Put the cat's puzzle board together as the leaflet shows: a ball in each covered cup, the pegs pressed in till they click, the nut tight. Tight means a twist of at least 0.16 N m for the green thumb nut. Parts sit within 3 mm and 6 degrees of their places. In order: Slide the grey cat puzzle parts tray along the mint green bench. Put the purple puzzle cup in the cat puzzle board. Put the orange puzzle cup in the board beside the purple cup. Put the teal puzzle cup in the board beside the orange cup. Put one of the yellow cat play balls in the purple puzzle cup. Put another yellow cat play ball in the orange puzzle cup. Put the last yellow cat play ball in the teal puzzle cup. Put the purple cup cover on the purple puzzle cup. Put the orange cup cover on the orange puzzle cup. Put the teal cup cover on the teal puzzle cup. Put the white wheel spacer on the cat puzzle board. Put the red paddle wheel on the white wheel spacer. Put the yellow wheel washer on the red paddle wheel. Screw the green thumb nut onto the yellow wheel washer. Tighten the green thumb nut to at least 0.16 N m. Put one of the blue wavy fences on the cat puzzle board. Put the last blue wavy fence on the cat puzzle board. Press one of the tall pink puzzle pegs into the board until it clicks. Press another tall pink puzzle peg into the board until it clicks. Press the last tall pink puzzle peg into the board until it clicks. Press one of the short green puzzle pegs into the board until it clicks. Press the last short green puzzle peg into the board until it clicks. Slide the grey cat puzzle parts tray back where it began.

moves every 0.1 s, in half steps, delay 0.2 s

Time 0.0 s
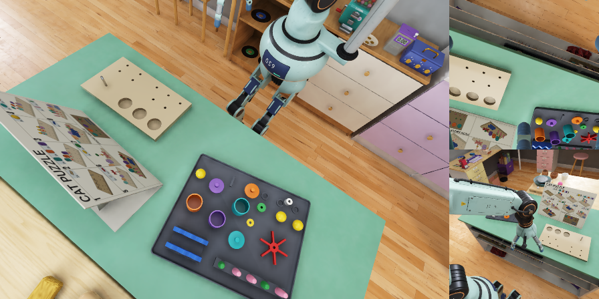C564 R513596415501600500571499430142t500418647i571541647m429541647e587496444

hold
B504500502
B516502508
B531504517
B545505524
B553506528
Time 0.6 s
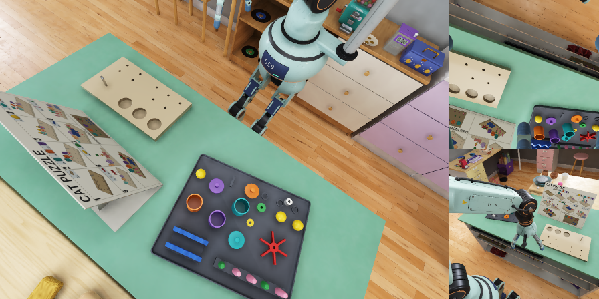C564 R513596413501600500572499431142t500418647i571541647m429541647e585496442

B556506530
B554506529
B547506525
B536505519
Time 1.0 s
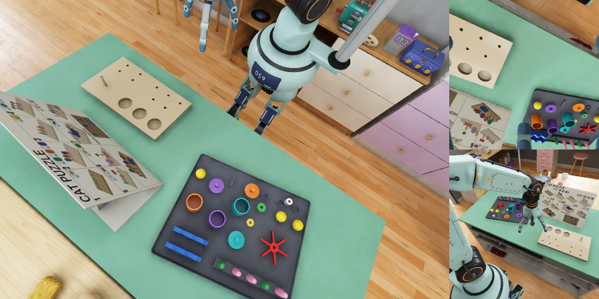C564 R502596389501600500578499437142t500418647i571541647m429541647e573496424

B522503512
hold
hold
R504506505t500502500i498499500m502499500 B500500500
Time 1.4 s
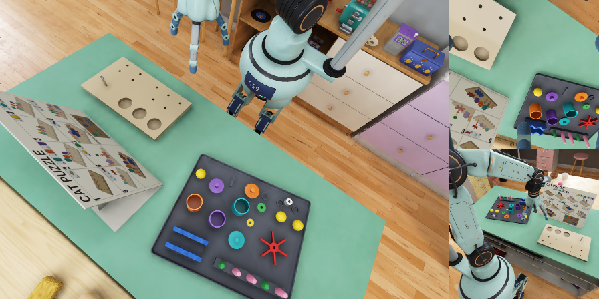C564 R496597369501600501581500442142t500418647i571541647m429541647e564496409

R502518497t500512500i490494500m510494500
R501532487500502500500i490494500m510494500
R508540486t500510499i491495499m509495499
R519544481500504500500t500507499i491495499m509495499
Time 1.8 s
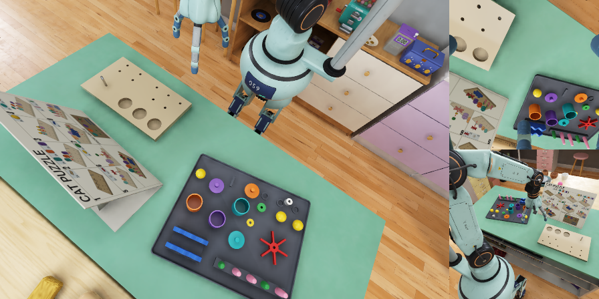C564 R496599369501600500581499442133t500425647i565537647m435537647e564496409

R527546467500504500500t500506500i490495500m510495500
R532544456500504500500t500506500i489494500m511494500
R534542453500506500500t500506500i489494500m511494500
R537536450498506499500t500507500i490494500m510494500
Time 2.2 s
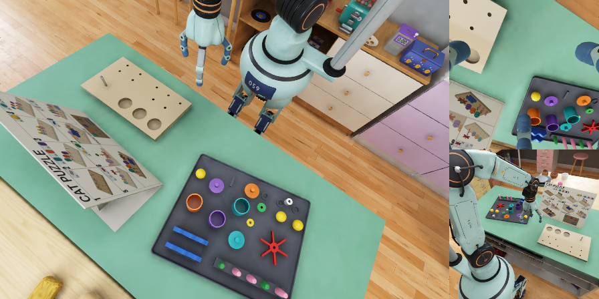C564 R500608364501600501580500440112t500434646i555532646m445532646e560497406

R540532450497506501500t500508500i490494500m510494500
R540530450497506501500t500508500i490494500m510494500
R539530447498506499500t500509500i490494500m510494500
R541528445498506499500t500509500i490494500m510494500
